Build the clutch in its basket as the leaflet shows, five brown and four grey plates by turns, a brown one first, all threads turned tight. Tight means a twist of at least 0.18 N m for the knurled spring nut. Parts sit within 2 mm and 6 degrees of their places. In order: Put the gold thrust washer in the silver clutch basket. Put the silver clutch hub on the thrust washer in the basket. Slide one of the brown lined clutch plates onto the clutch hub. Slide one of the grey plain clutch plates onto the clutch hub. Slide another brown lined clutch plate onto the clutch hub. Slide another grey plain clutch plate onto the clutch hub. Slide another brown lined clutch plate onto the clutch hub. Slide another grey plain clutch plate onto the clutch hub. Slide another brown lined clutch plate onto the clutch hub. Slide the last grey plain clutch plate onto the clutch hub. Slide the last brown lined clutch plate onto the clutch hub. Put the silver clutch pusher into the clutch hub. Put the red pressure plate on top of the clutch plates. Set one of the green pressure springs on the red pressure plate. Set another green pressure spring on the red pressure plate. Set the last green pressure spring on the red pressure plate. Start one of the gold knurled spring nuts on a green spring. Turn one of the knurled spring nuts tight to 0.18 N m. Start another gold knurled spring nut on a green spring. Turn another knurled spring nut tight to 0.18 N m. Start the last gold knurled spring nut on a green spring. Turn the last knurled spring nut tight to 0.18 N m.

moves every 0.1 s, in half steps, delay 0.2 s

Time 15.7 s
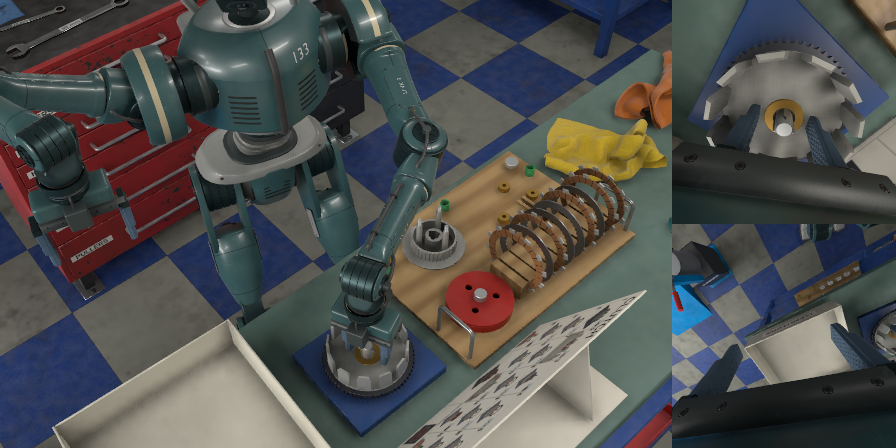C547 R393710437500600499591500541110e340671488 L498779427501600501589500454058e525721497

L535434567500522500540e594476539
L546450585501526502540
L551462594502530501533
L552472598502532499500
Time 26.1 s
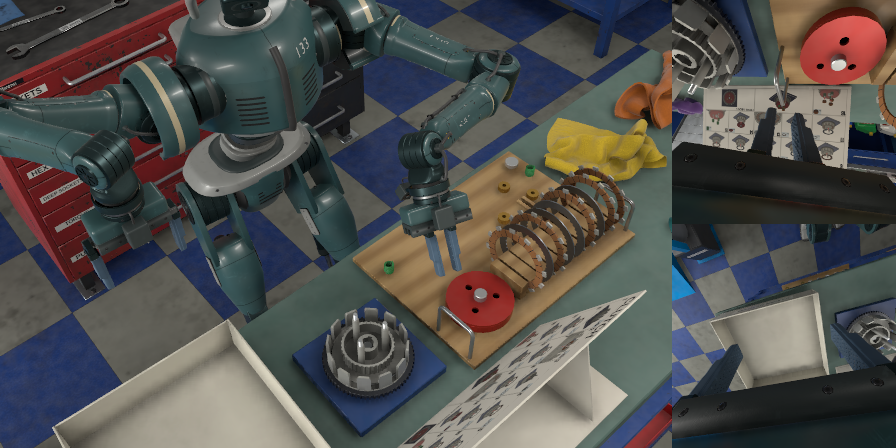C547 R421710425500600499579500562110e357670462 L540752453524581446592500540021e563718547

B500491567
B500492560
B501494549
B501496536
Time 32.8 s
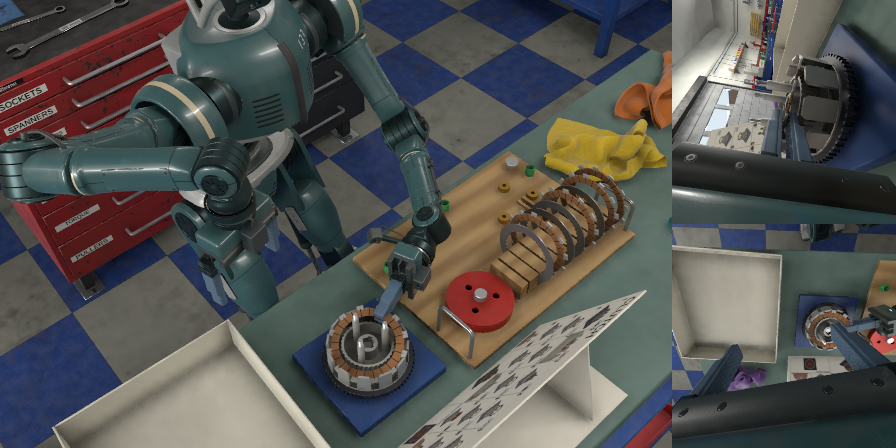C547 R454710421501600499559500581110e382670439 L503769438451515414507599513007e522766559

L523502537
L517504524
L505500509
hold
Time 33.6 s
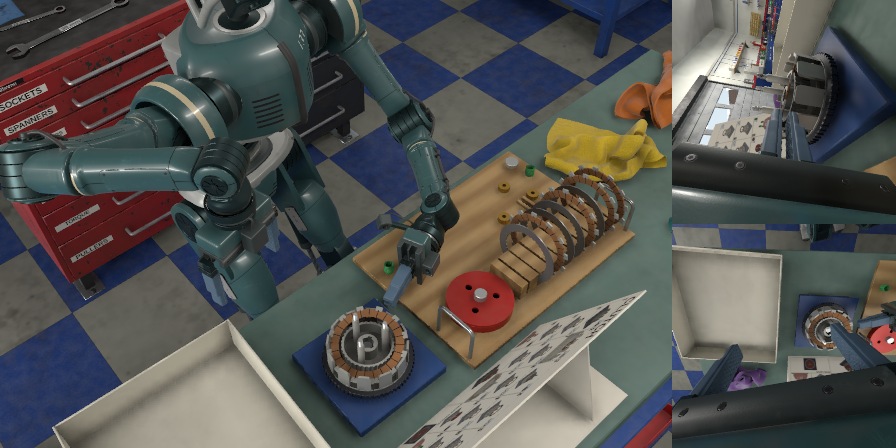C547 R454710421501600499559500581110e382670439 L508769445451516414508599514007e527766566

L491478482525500487500
L487492477516498491500
L484512473
L489528482
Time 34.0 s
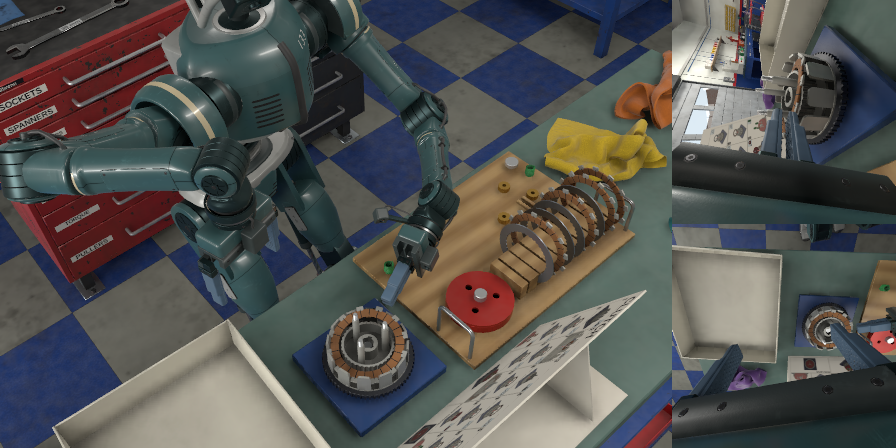C547 R454710421501600499559500581110e382670439 L506764442453534419517594529007e534756559

L496528495
L504498507
L508456514
L511436518
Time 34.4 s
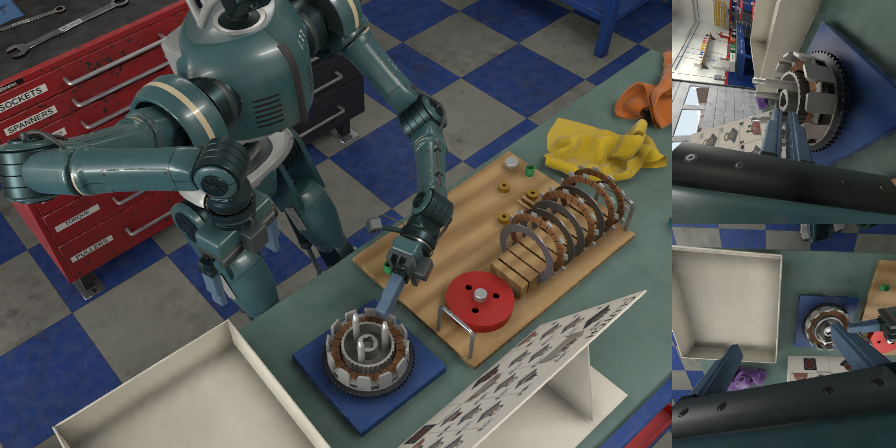C547 R454710421501600499559500581110e382670439 L504769439453535419517594530007e532757558

L511440516
L506462509
hold
hold
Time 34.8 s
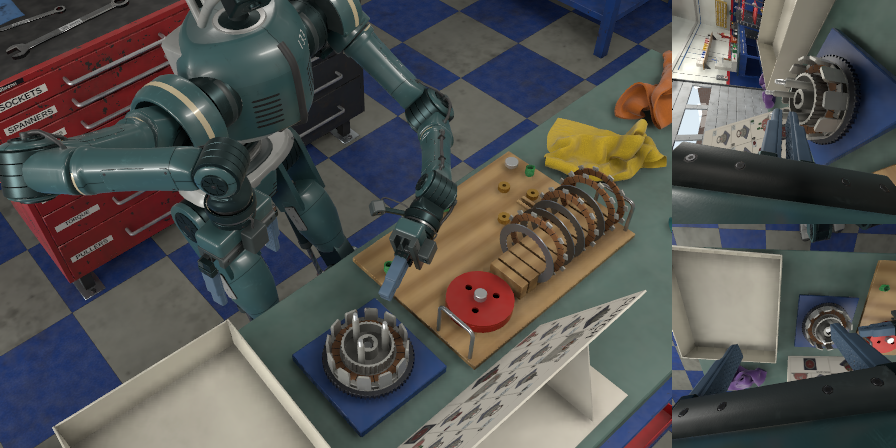C547 R454710421501600499559500581110e382670439 L507756442454535418517594530007e536753559

hold
L515488510506502492513e522476504
L533478522510502483500
L552480529514502475500
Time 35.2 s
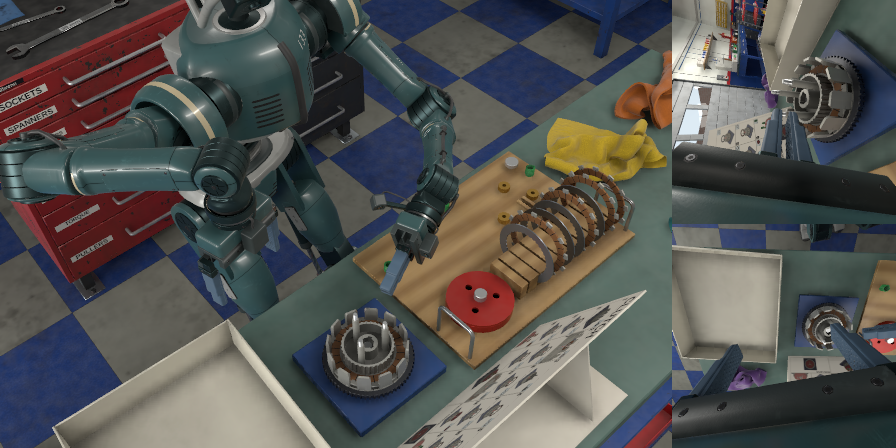C547 R454710421501600499559500581110e382671439 L508755443454537419519593532011e538751559

L559492536519502472500
L564496538521502469500
L563498541518500468500
L562500539518500468500
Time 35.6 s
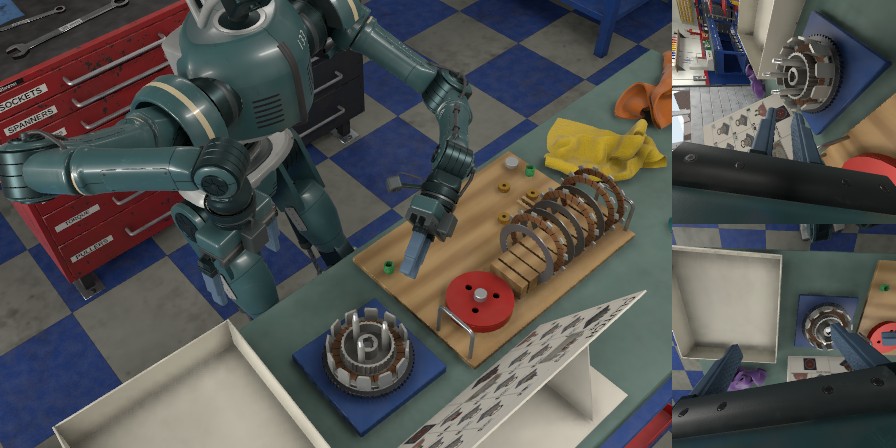C547 R454710421501600499559500581110e382671439 L520752450462555426537583542020e546741563

L564498538520502468500
L564498538521502469500
L565498540520502468500
L562498539520502468500
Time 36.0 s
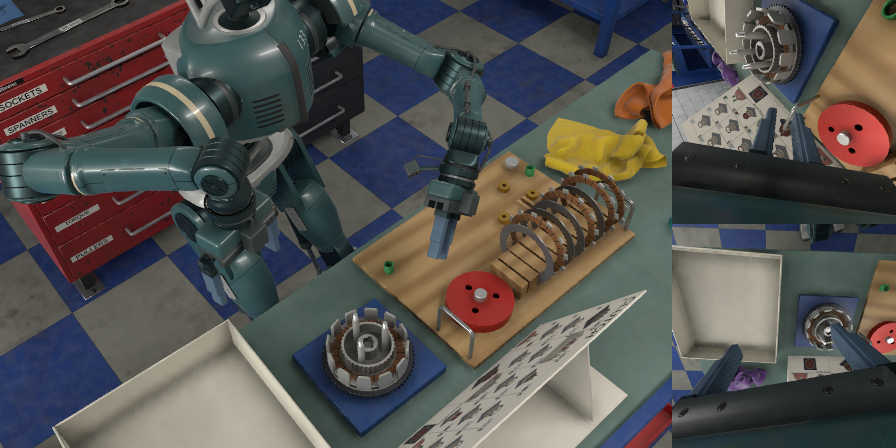C547 R454710421501600499559500581110e382671439 L535752460479574436557562554020e551732566

L562498539521502469500e516456512
L564500538521500469500e514458513
L565498540520500468500e511462511
L564498538520502468500e509466510
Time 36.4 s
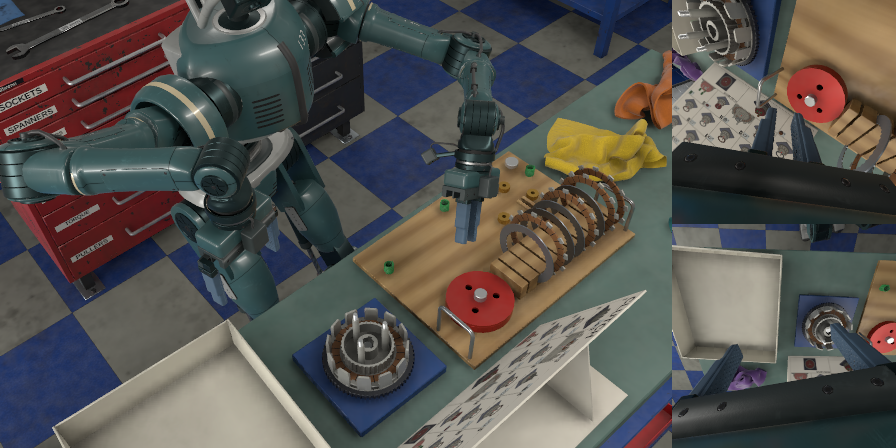C547 R454710421501600499559500581110e382671439 L547751467494585447568542560020e555723568

L562498539519502470500
L564498538519502470500
L562500539519502470500
L550512532516500475500
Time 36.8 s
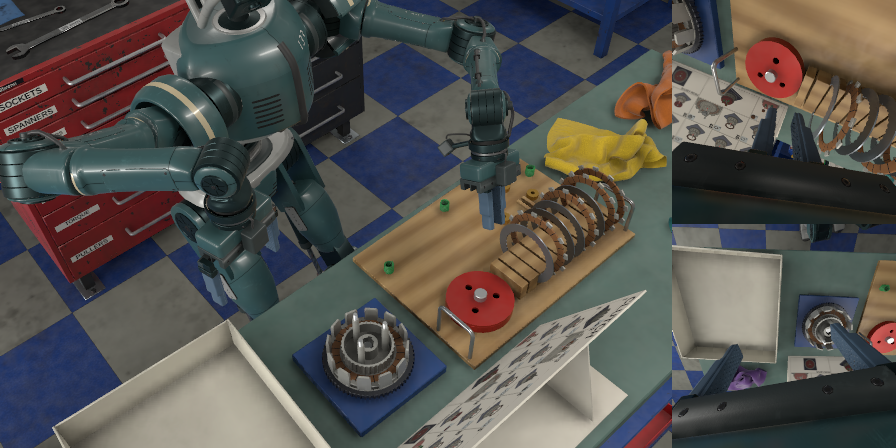C547 R454710421501600499559500581110e382671439 L563751477516591461576513563020e556717571

L535524523511500480500
L518520512508500490500
hold
hold
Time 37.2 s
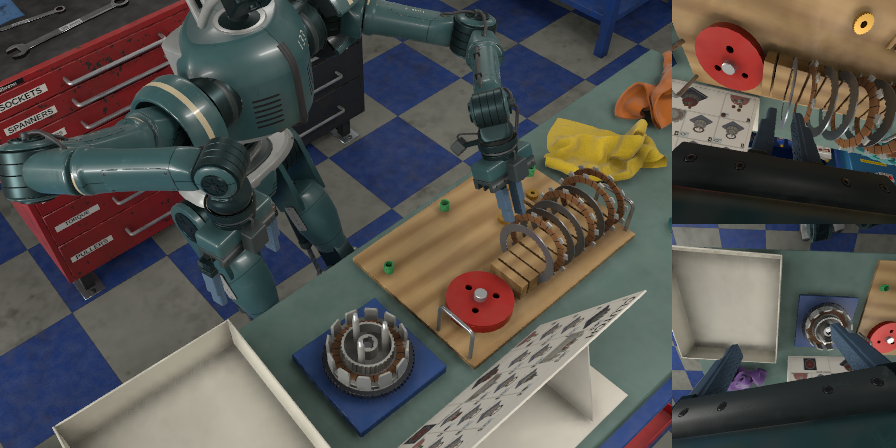C547 R454710421501600499559500581110e382671439 L569754481527591468577500563020e557716572

hold
L500500500
hold
L503508497
L508524492
L511536487
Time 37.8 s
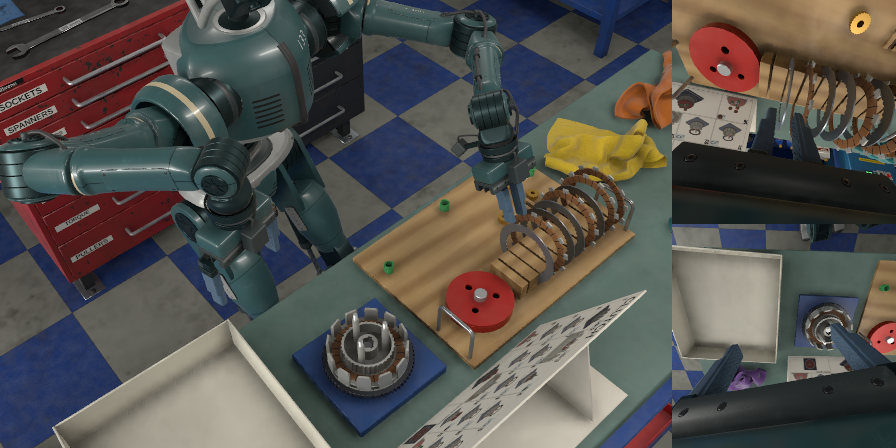C547 R454710421501600499559500581110e382671439 L569755481527591468577500564020e557716572

L513538486
L510528491499500498500
hold
L499502498
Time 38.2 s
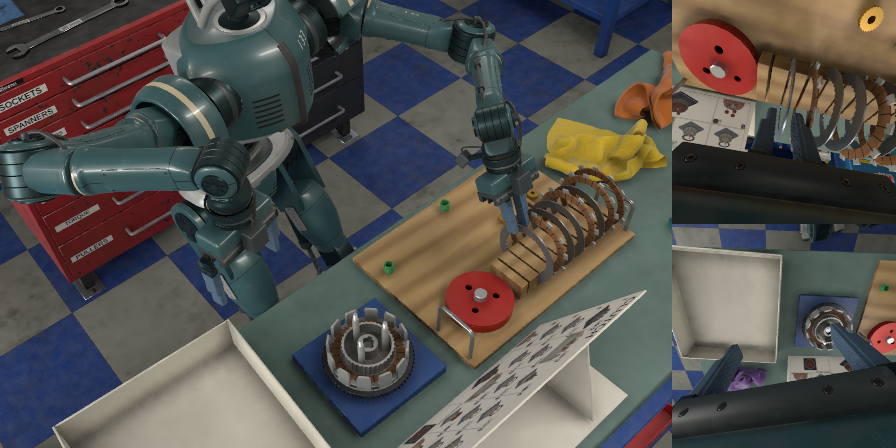C547 R454710421501600499559500581110e382671439 L572762478527591468577499563020e556719570

hold
L500500500500500500480
hold
hold
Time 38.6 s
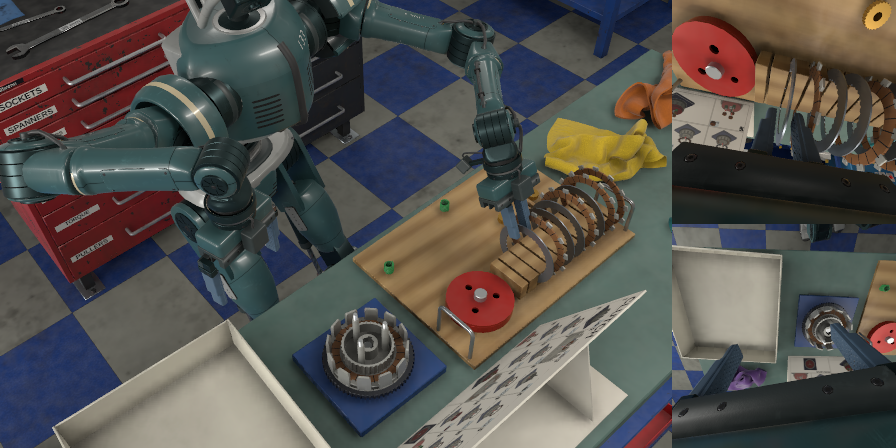C547 R454710421501600499559500581110e382671439 L572762478527591468577499563019e556719570

hold
hold
hold
hold
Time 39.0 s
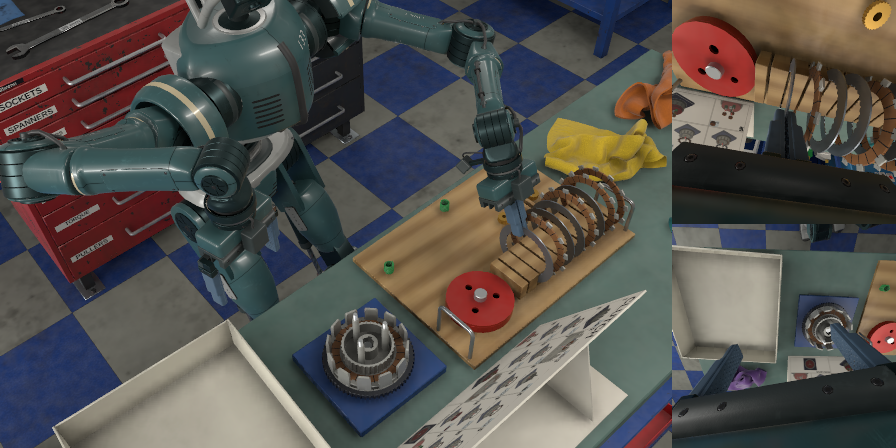C547 R454710421501600499559500581110e382671439 L572762478527591468577499563002e556719570

hold
L488472516
L475444532e511470524
L465420541e513458532
L462416542499500502500
L454418527494500510500
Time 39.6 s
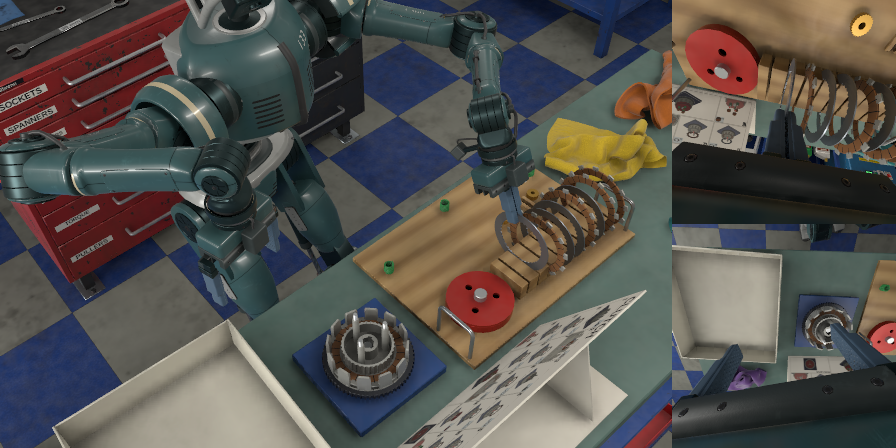C547 R454710421501600499559500581110e382671439 L567752484527591468577499564002e558714575

L448428506488500518500
L445448482484502523500
L449468464481502528500
L450478454479500531500
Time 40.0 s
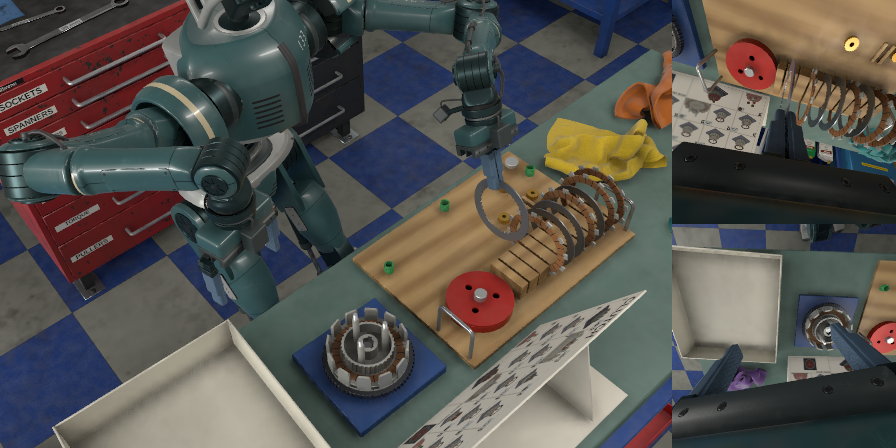C547 R454710421501600499559500581110e382671439 L557737485517590460577513563002e558710577

L451480451477500531500
L450484454477500531500
L450486455477500531500e494524485
L450492454479502531500e492528488
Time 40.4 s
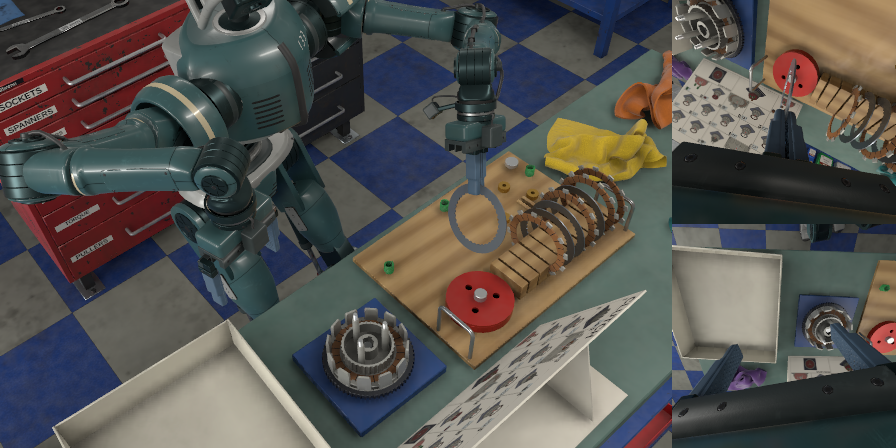C547 R454710421501600499559500581110e382671439 L545733474495583445569543558002e557715573

L450498454479502531500e491532482
L450506454479500531500
L450510454477500531500
L450516454477500531500
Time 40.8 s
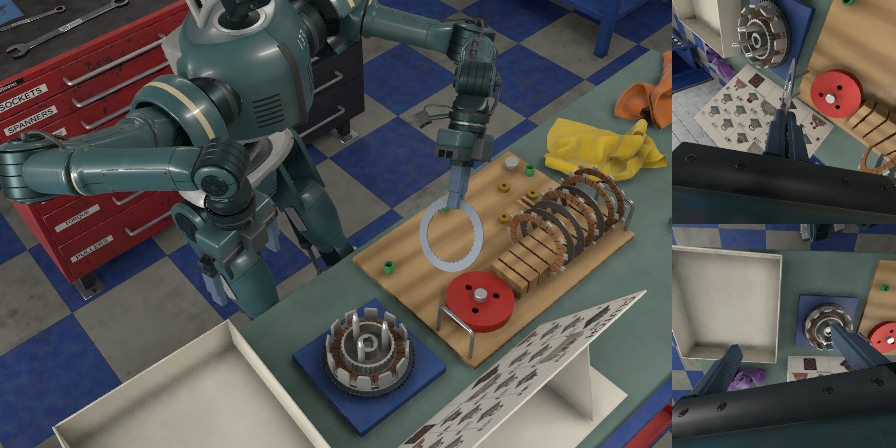C547 R454711421501600499559500581110e382671439 L535733465479572434559563550002e555722569

L448522452477500531500
L448528452479500531500
L445534451479502531500
L445538451477502529500
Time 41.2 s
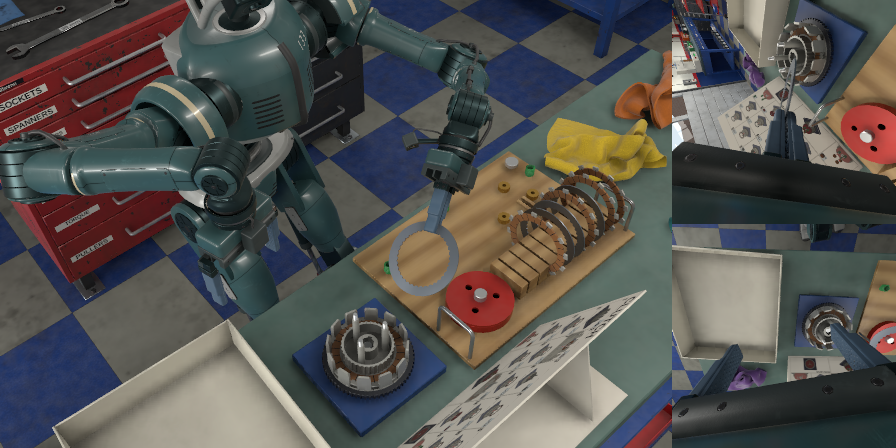C547 R454710421501600499559500581110e382671439 L524737455464554424542582538002e550735566

L445542451477500531500
L445542451479500531500
L445542451479500531500e442560477
L450538455480500526500
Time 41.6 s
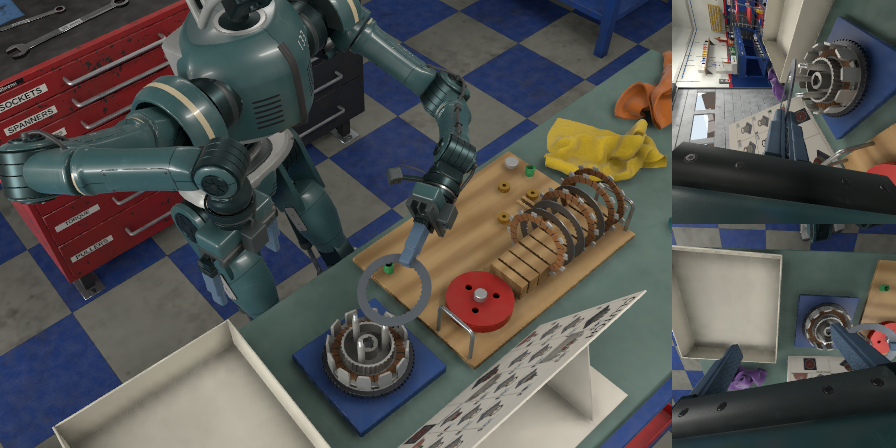C547 R454710421501600499559500581110e382671439 L512746444453532418523594524002e540750561

L459532465485500521500
L478516481491500513500
L492506494
L500500500
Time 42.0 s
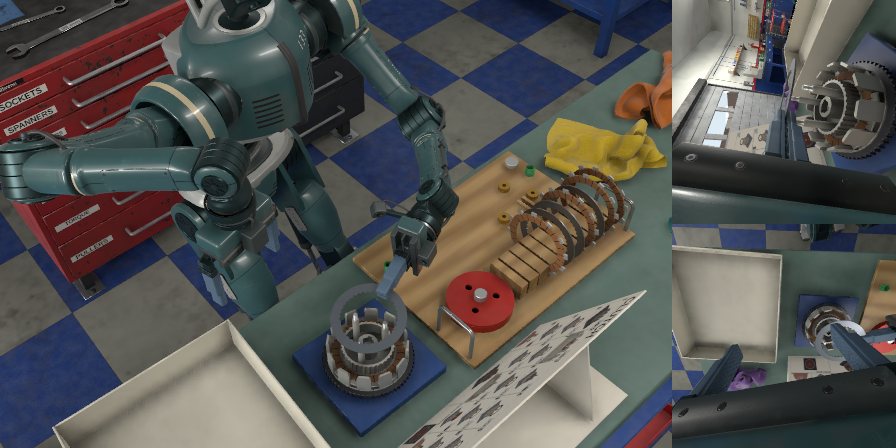C547 R454710421501600499559500581110e382671439 L504753437450515415508599513002e529759557

hold
L500502500
L500524500
L501548502
L501554502
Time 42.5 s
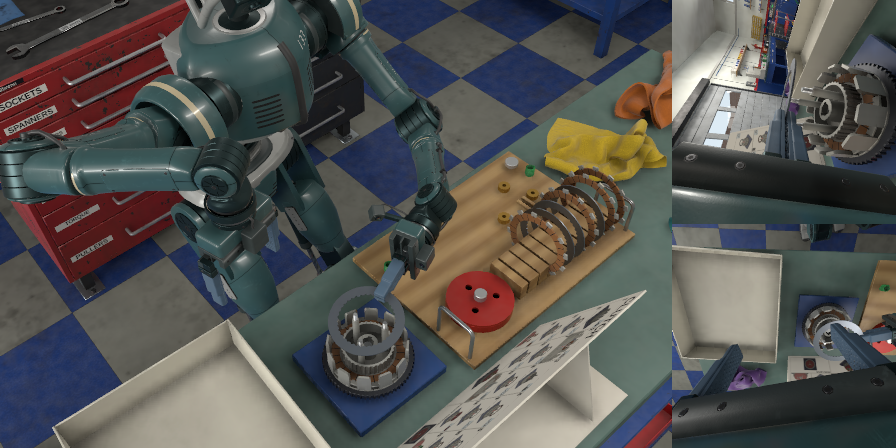C547 R454710421501600499559500581110e382671439 L504753437450515415508599513002e528759557

L500550500
L498544501
L500540500500500500510
L500526500500500500507
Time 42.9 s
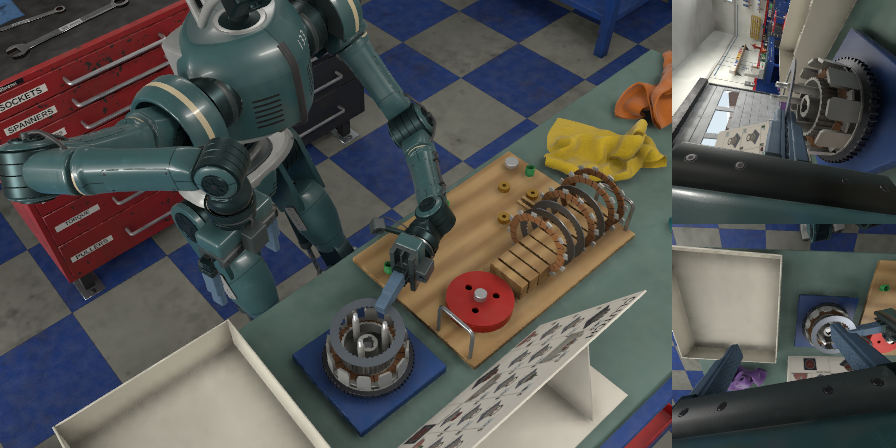C547 R454710421501600499559500581110e382671439 L503765437449515415508599513002e524764558

L501508502
L509500516
L519500532
L525502539
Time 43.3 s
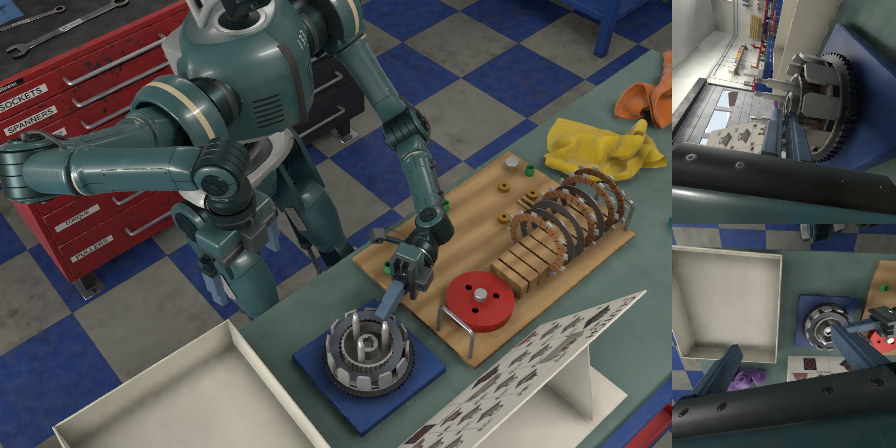C547 R454710421501600499559500581110e382671439 L504769437449515415508599513007e523765559

L525504537
L517506524
L507500511
hold
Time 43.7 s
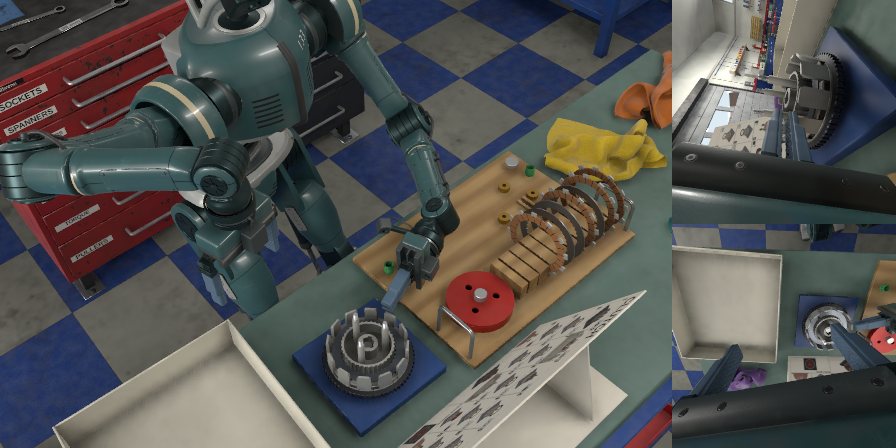C547 R454710421501600499559500581110e382671439 L508769445450515415508599513007e525767565

hold
L515484508504498491513e530482510
L532472520509496481500
L548472530513496474500
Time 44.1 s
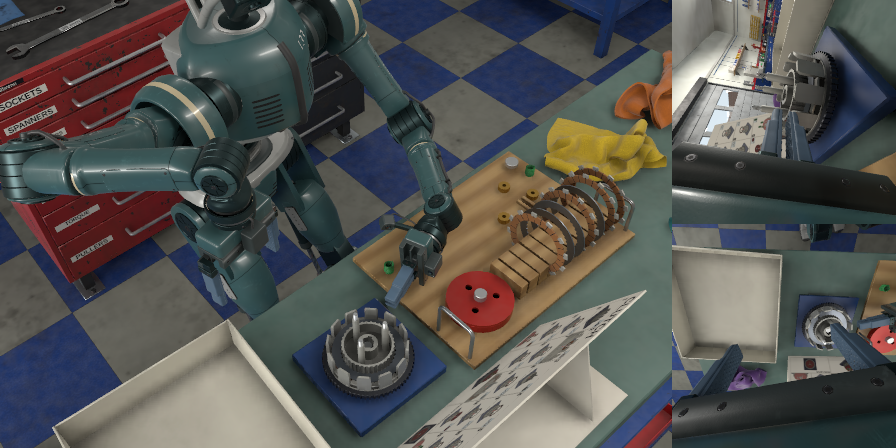C547 R454710421501600499559500581110e382671439 L508769445450516415508599513007e527766566

L554482537517496471500
L558484538518496466500
L559486540520496466500
L559486540520496466500
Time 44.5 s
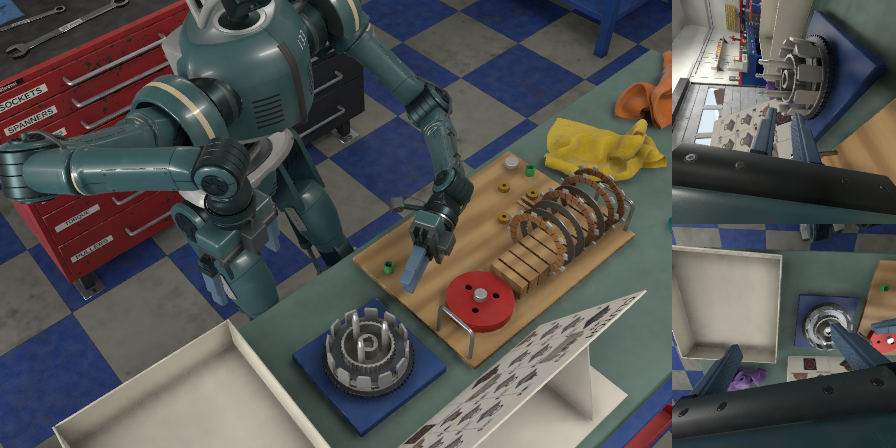C547 R454710421501600499559500581110e382671439 L519763452458534416527593524020e540756572

L559486540518496466500
L558486538518496466500
L558486538520496466500
L558486538520496466500
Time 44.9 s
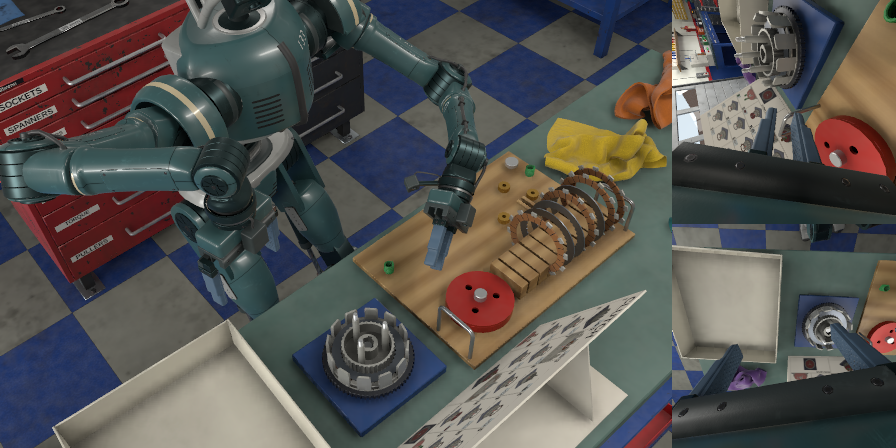C547 R454710421501600499559500581110e382671439 L532760461472554421548579537020e549745577

L559486540518496468500
L559488540518496468500
L559488540520496466500e520452513
L558486538520496466500
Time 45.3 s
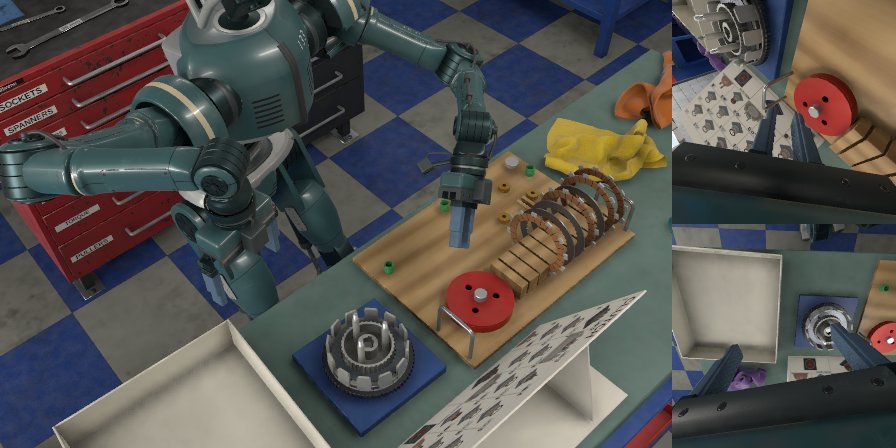C547 R454710421501600499559500581110e382671439 L544757469489570429564559549020e554736581

L560486537518496466500
L558486538518496466500
L559486540518494466500
L559486540520494466500
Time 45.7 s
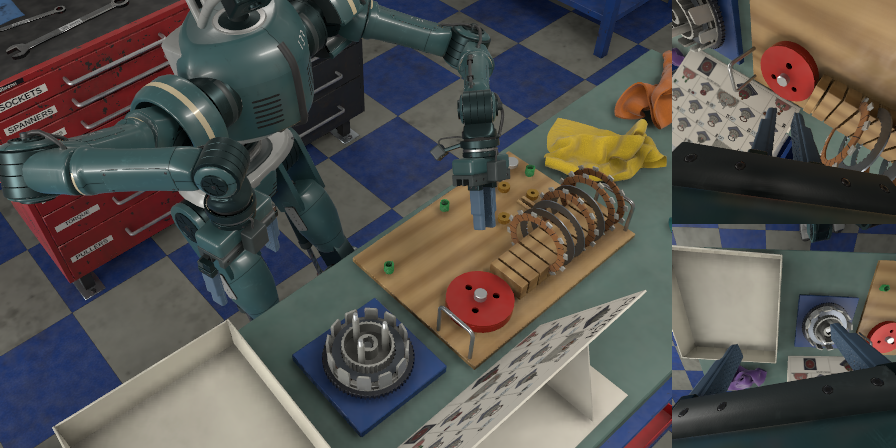C547 R454710421501600499559500581110e382671439 L557754478510579439575534557020e557727583

L558490538518496468500
L548504530515496473500
L534518524511498478500
L518516514507500488500
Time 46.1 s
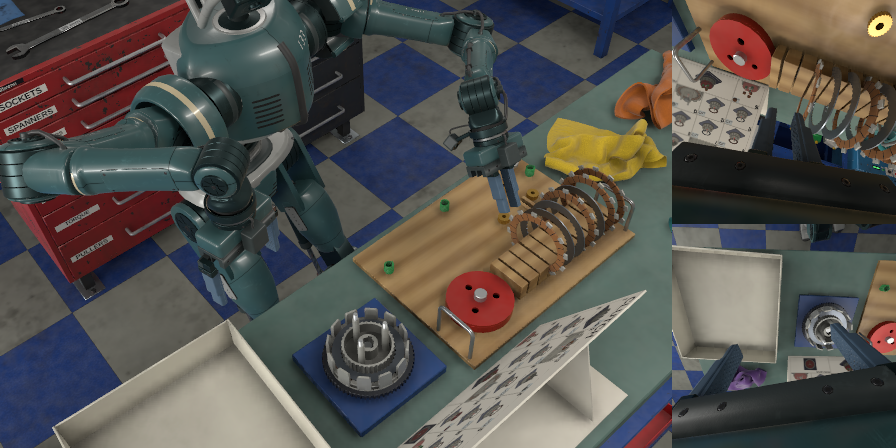C547 R454710421501600499559500581110e382671439 L569751486532581451577508563020e558723586

hold
hold
hold
hold
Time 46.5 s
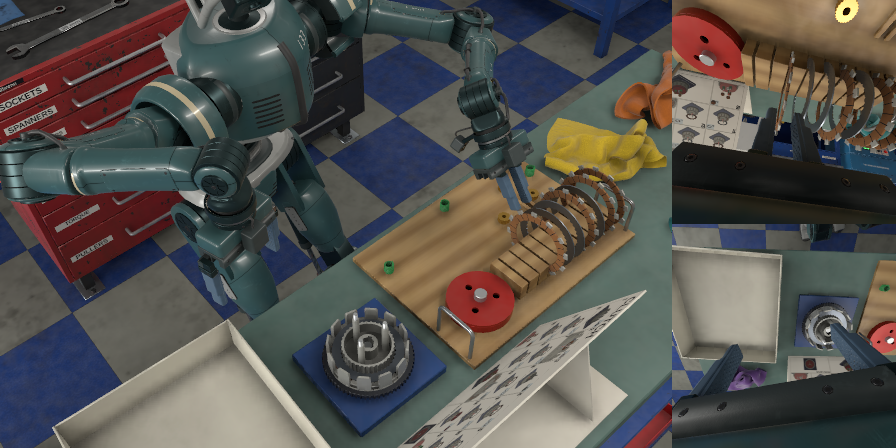C547 R454710421501600499559500581110e382671439 L573754488538581455578499563020e558723587

L506514490
L512528482
L516536481
L512530482
L508518490
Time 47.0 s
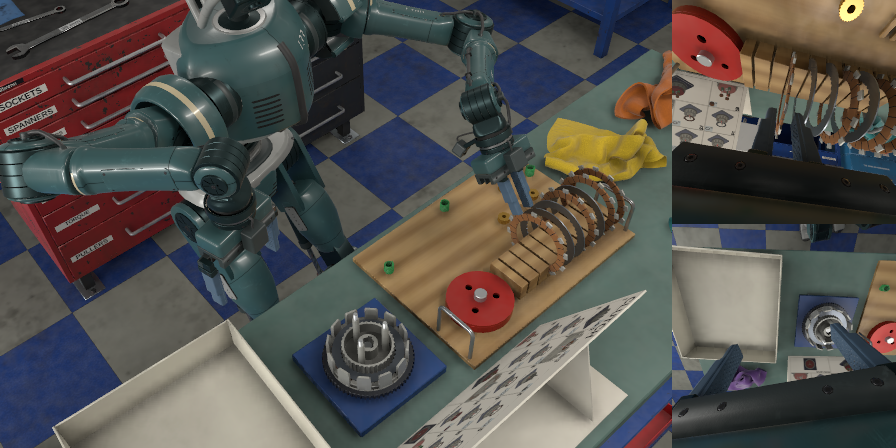C547 R454710421501600499559500581110e382671439 L574758486538581455577499563020e558725584

hold
hold
L500500500500498500480
hold
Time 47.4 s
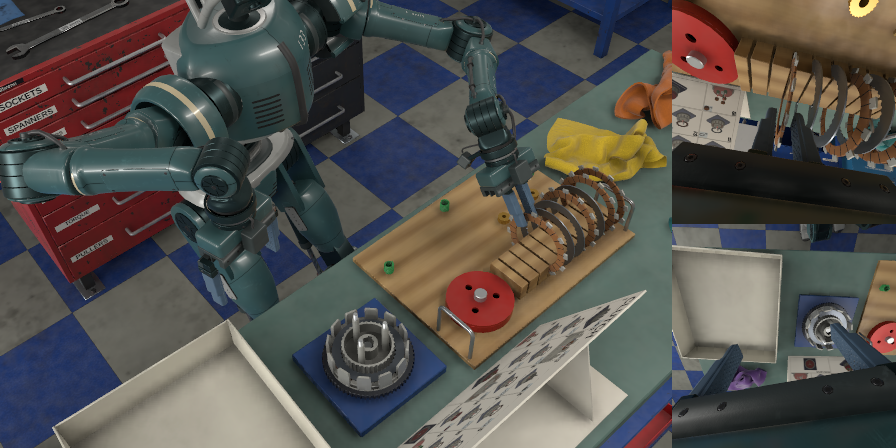C547 R454710421501600499559500581110e382671439 L576761484538581455578499563020e557726583

hold
hold
hold
hold
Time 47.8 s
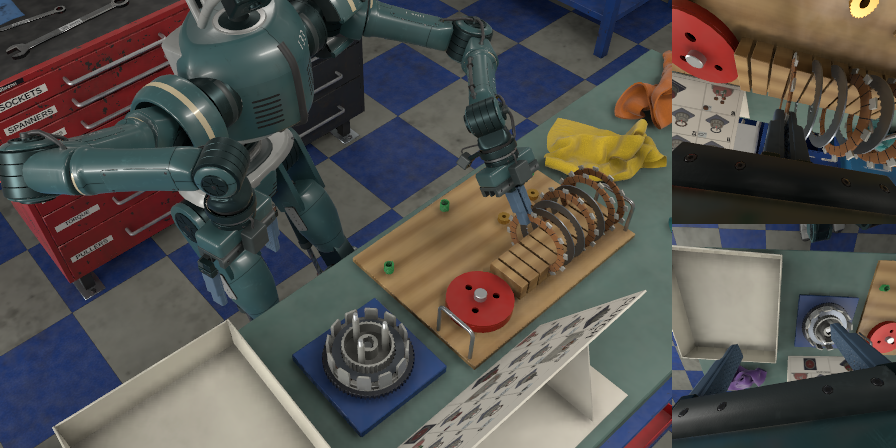C547 R454710421501600499559500581110e382671439 L576761484538581455577499564003e557726583

L488470516e506480513
L474440532
L464418543
L458414543499502502500
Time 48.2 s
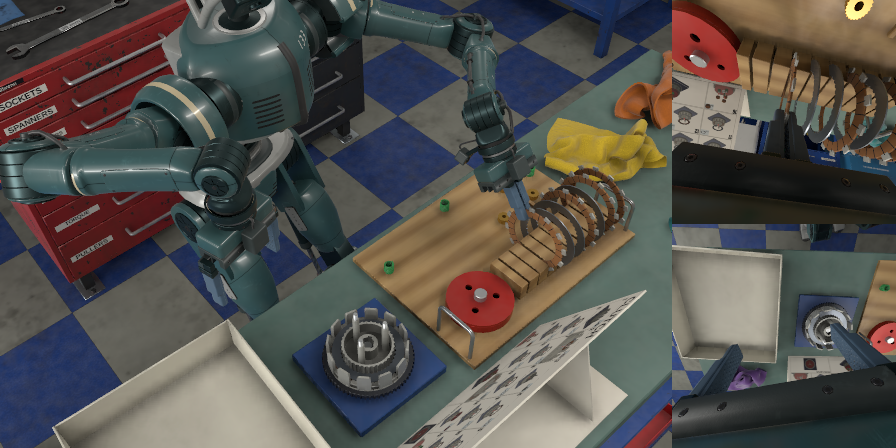C547 R454710421501600499559500581110e382670439 L573755488539580455577499564003e558723586

L451422524495502512500
L444438499489502522500
L443460472485504529500
L444480455482504532500
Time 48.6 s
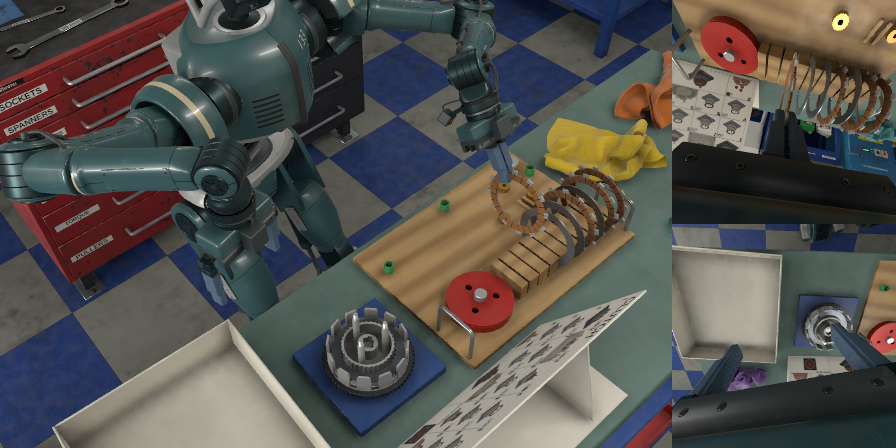C547 R454710421501600499559500581110e382670439 L563739492532581451577508563003e559717589

L446490446480504534500e496512472
L446490446482504534500
L445492449482506534500
L446496448480506532500
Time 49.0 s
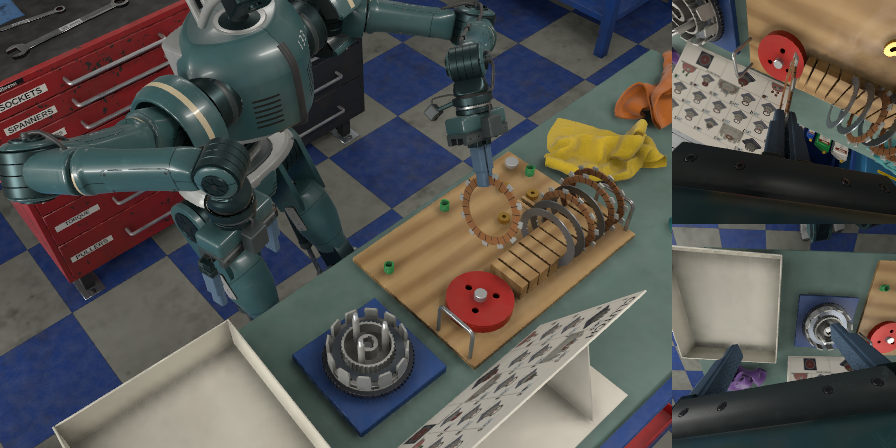C547 R454711421501600499559500581110e382671439 L551735482510579440574535558003e558720583

L446500448480504532500
L446502446482504534500
L444506447482504534500
L444508447480504534500
